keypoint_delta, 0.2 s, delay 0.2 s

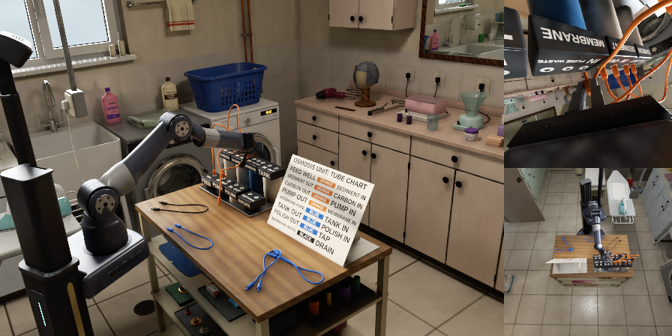R -39 725 1988, 12 51 85, -99 -1 14, 12. Base. Camera 935, -2 37 93, 100 6 0

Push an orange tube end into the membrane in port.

R500518495488490509512489505
